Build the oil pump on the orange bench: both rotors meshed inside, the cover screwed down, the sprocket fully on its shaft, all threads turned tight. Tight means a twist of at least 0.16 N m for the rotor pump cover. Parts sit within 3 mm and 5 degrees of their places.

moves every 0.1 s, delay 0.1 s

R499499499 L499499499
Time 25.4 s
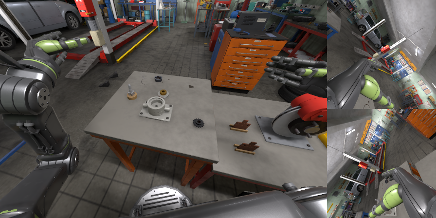C547 R578531319405492530528518594096t515488623i521606624m504606625r487607622l472604602e615601251 L431523342542491590591498458096t515512623i521394624m504394625r487393622l472396602e411599281 E491547

Le490496497
Le474489492
Le465483488
Le464480487
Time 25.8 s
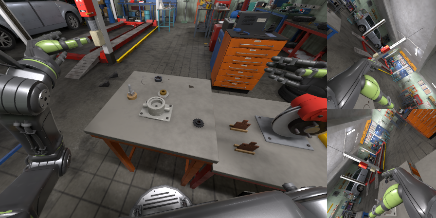C547 R578531319405492530528518594096t515488623i521606624m504606625r487607622l472604602e615601251 L431523342542491590591498458096t515512623i521394624m504394625r487393622l472396602e401595278 E491547

Le466477487
R499499500 L500500500e469476487
Le472475486
Le474473486
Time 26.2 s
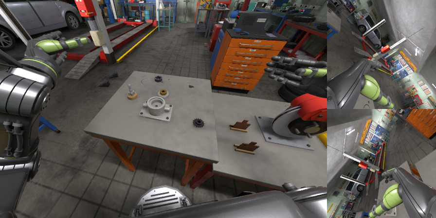C547 R578531319405492530528518594096t515488623i521606624m504606625r487607622l472604602e615601251 L432523342541491591591498458096t515512623i521394624m504394625r487393622l472396602e388584272 E491547

Le481479489
hold
hold
hold
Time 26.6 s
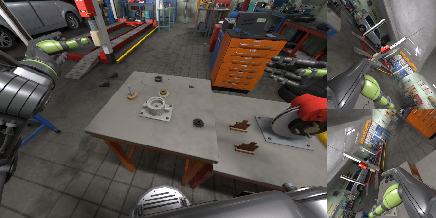C547 R578531319405492530528518594096t515488623i521606624m504606625r487607622l472604602e615601251 L432523342542491590591498458096t515512623i521394624m504394625r487393622l472396602e383579270 E491547

hold
B500501497
B500505490
B499510480
B499515471
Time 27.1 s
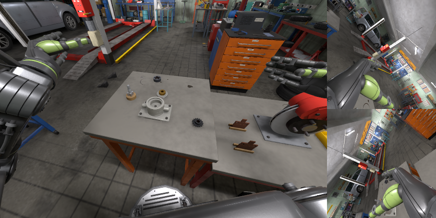C547 R578531319405492530528518594096t515488623i521606624m504606625r487607622l472604602e614601251 L431523342542491590591498458096t515512623i521394624m504394625r487393622l472396602e382579269 E491547

L496500498 B499519461
B499523453
B499527445
B499531438
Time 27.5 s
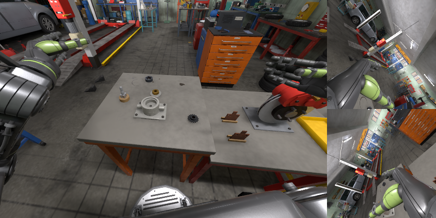C547 R578531319405492530528518594096t515488623i521606624m504606625r487607622l472604602e615601255 L431523342542491590591498458096t515512623i521394624m504394625r487393622l472396602e383579267 E491547

B499533433
B499535428
B499537425
B499539422
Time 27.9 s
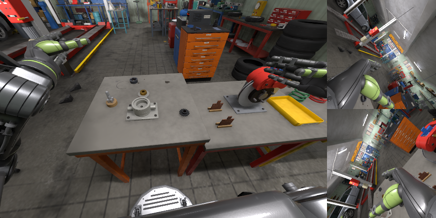C547 R578531319405492530528518594096t515488623i521606624m504606625r487607622l472604602e614601252 L431523342542491590591498458096t515512623i521394624m504394625r487393622l472396602e383579269 E491547

B499538422
B500538422
B500538424
B499537426
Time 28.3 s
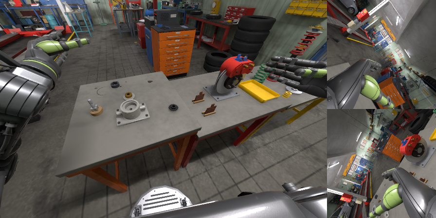C547 R578531319405492530528518594096t515488623i521606624m504606625r487607622l472604602e615601252 L431523342542491590591498458096t515512623i521394624m504394625r487393622l472396602e383579270 E491547

B499534430
B499532434
B499529441
B499525448
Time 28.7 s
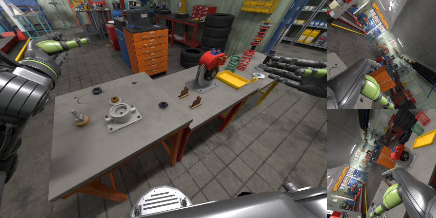C547 R578531319405492530528518594096t515488623i521606624m504606625r487607622l472604602e615601252 L431523342542491590591498458096t515512623i521394624m504394625r487393622l472396602e383579270 E491547

B499521456
B499517465
B499513474
B499508484
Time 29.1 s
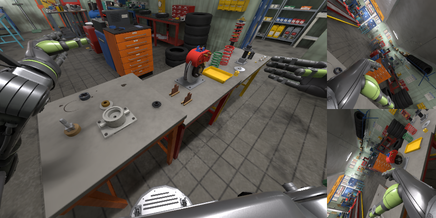C547 R578531319405493530528518594096t515488623i521606624m504606625r487607622l472604602e615601252 L431523342542491590591498458096t515512623i521394624m504394625r487393622l472396602e383579270 E491547

B500504493
hold
hold
hold
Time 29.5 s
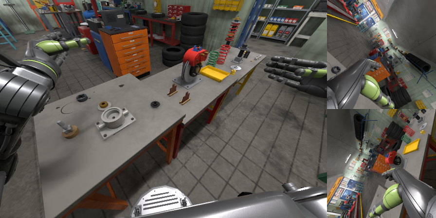C547 R578531319405492530528518594096t515488623i521606624m504606625r487607622l472604602e615601251 L431523342542491590591498458096t515512623i521394624m504394625r487393622l472396602e383579269 E491547

hold
hold
E507498
E530490
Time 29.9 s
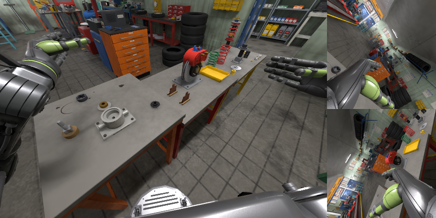C547 R579531319405492530529518594096t515488623i521606624m504606625r487607622l472604602e615601251 L432523343542491590591498458096t515512623i521394624m504394625r487393622l472396602e383579270 E492547

E562479
E590469
E602465
E593468
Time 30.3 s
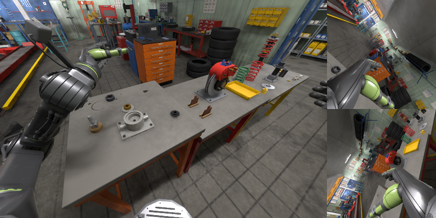C540 R606533281423492564562518577096t515488623i521606624m504606625r487607622l472604602e614604205 L479526358573491568568498427096t515512623i521394624m504394625r487393622l472396602e406582309 E514539

E565478
hold
hold
hold
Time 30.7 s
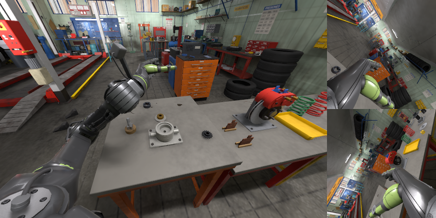C536 R613535262435492576574518565096t515488623i521606624m504606625r487607622l472604602e608605185 L501527359583491555555498416096t515512623i521394624m504394625r487393622l472396602e421583323 E523536

hold
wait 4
Li501500500r500513502l500503502
Li502500500m501500500r501546492l502524507
Li502500500m502500500r502561468l506556494
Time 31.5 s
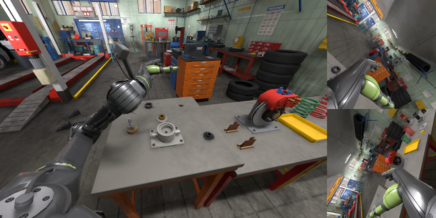C536 R613535262435492576574518565096t515488623i521606624m504606625r487607622l472604602e608605185 L501527359583491554555498416096t515512623i522395624m504394625r488413623l472403606e422583323 E523536

Lr502548450l507560465
Lr502521458l504537454
Ll501508467
Ll500499486
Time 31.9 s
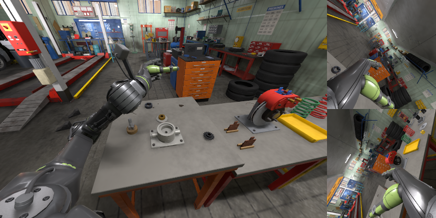C536 R613535262435492576574518565096t515488623i521606624m504606625r487607622l472604602e608605185 L501527359583491554555498416096t515512623i523394624m506394625r490461571l478462565e422583323 E523536

Lt500498501i500503501m500502500r500499495l501499495
L499501504500499502500t500488501i500508501m500512500
L499503510499498504500t500489501
L499507521497497508500t500494500i501505500m500505500
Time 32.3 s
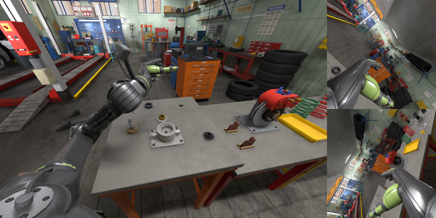C536 R613535262435492576574518565096t515488623i521606624m504606625r487607622l472604602e608605185 L501528361583494556556500417085t515503624i523402626m506404625r490460567l479461560e422583324 E523536

L499511533495495514500t500497500i501504500m500503500
L497517544493494520500t500495501i500502501m500503500r500500499l500500499e497485504
L494524552492494524500t500498500i500501500m500501500e496483504
L491529554490496526500t500496500i500502500m500501500e498485504
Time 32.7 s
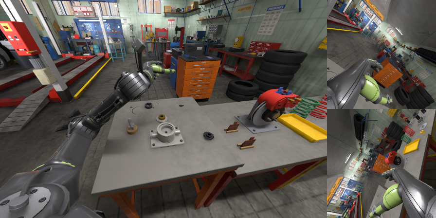C536 R613535262435492576574518565096t515488623i521606624m504606625r487607622l472604602e608605185 L500537380576522561561508421078t515498625i524405626m506407625r490460566l479461559e421577325 E523536

L488533553488497527500t500492500i500504500m500503500r500500498l500500498e503486505
L485536550487499528500t500502500i500501500m501500500r500500501l500500501e504485505
L484540547487502529500r500500501l500500501e505486505
L480544543486505529500m500499500
